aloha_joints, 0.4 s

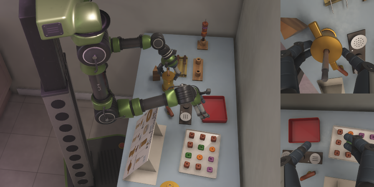R joints 2 -5 105 -142 70 -97, 551 -180 945, 49 -8 -87, -17 -99 0, 74, tips 0 -46 145, 12 45 147, -12 45 146. L joints -7 -9 101 24 -60 140, 454 137 866, 0 1 -100, 76 -65 -1, 61, tips 0 38 144, 12 -39 145, -12 -40 146. Torso joints 750. Base. Camera 89 -1247 2409, 9 64 -76, 98 -18 -3
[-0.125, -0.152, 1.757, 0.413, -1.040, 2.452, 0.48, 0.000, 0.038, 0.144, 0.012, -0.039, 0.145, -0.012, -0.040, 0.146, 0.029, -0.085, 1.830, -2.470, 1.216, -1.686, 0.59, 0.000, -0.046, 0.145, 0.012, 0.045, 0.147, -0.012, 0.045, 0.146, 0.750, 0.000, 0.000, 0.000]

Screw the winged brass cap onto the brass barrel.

[-0.041, -0.001, 1.569, 0.686, -1.636, 1.490, 0.36, 0.000, 0.004, 0.134, 0.012, -0.009, 0.139, -0.012, -0.010, 0.140, 0.028, -0.082, 1.830, -2.471, 1.218, -1.682, 0.59, 0.000, -0.046, 0.145, 0.012, 0.045, 0.147, -0.012, 0.046, 0.146, 0.749, 0.000, 0.000, 0.000]
